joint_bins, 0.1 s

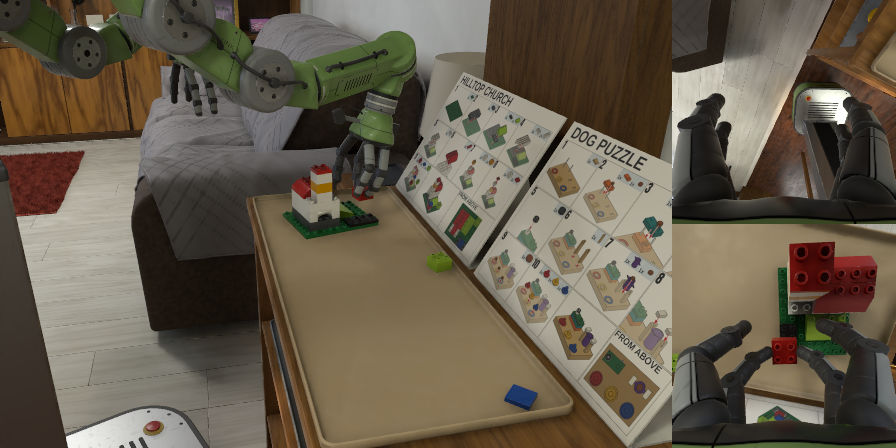R joints -6 31 10 56 121 152 43, 532 -133 96, -31 4 -95, 16 99 -2, 70, tips 19 -43 145, 18 43 145, -18 22 148, -18 -21 147. L joints 22 -35 77 74 65 -154 134, 393 321 189, 0 0 -100, 0 -100 0, 126, tips 18 74 147, 18 -74 147, -18 -74 147, -18 74 147. Torso joints 757. Base. Camera -147 -1058 523, 52 75 -41, 83 -56 0

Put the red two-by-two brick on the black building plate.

128 132 121 127 137 118 137 142 128 128 128 128 128 128 128 128 128 128 128 128 128 128 128 128 128 128 128 255 128 128 128 128 128 128 128 128 128 128 128 128 128 128 128 128
